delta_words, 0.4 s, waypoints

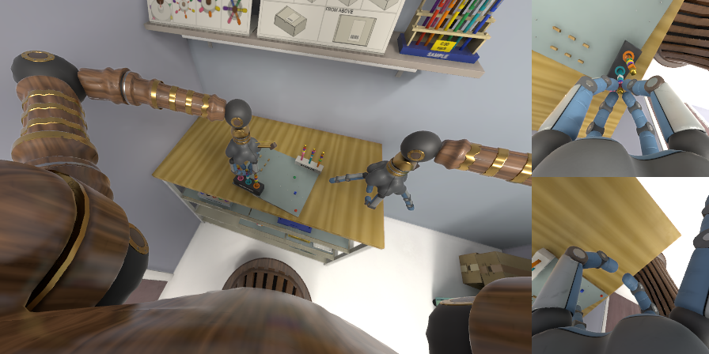R 402 631 317, 0 100 0, -40 0 -92, 18, tips 0 -19 163, 146 0 157, 0 19 163, -146 0 158. L -83 622 438, 0 100 0, 71 0 -70, 17, tips 0 18 178, 18 0 179, 1 -18 179, -18 1 179. Base. Camera 1621, 0 84 54, 100 0 0

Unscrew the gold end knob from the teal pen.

R right 0 tipaway 0t500500500i500500500m500500500r501500501 L right 0 cw 43 close 1t500500500i500500500m500500500r500499500 B500500500
